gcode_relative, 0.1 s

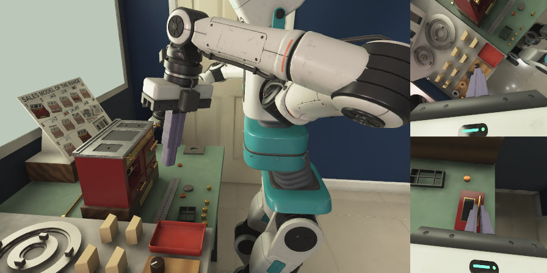R 631 -366 31, 50 -4 -87, -8 -100 0, 8. L 304 379 334, 20 0 -98, -69 -71 -14, 0. Base. Camera 167 871 592, 11 -92 -38, -99 -12 -1

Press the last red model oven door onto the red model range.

T1 G91 G1 X-0.4 Y0.3 Z10.0 A0.0 B0.0 C0.0 S0.0
